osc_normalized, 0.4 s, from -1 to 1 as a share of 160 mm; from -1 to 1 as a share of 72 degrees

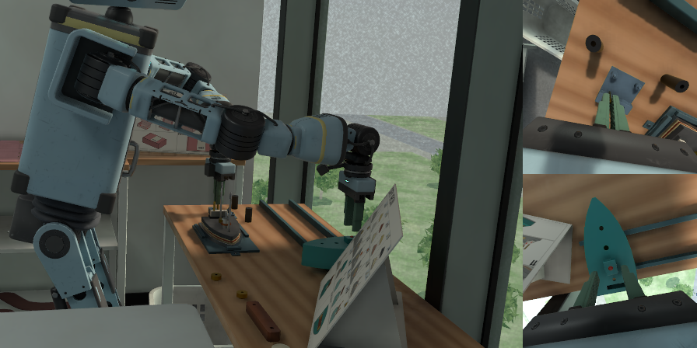R 623 -266 921, 0 0 -100, -15 99 0, 40. L 335 215 845, 0 0 -100, 38 -93 0, 4. Base. Camera 160 -1873 1394, 14 97 -21, 99 -13 6

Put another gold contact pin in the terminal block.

[0.000, 0.000, 0.000, 0.000, 0.000, 0.000, 0.27, 0.003, -0.043, 0.286, -0.001, 0.000, 0.007, 1.00, 0.000, 0.000, 0.000]
